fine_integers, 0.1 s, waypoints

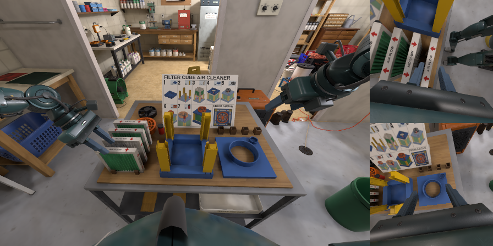R 420 -319 328, 55 -1 -83, -1 -100 1, 70. L 420 244 190, -5 -47 -88, -100 8 1, 36. Base. Head -4 41. Camera 113 -6 550, 75 -5 -66, -7 -100 0
42039,-31898,32782,30009,-124,8999,6966,42019,24440,18992,18601,-20104,4562,3642,0,0,0,-666,7204

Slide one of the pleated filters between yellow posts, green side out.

42063,-31888,32780,29945,-361,8924,6966,42466,22855,14738,18601,-20106,4561,3642,38,-57,-1,-707,7204
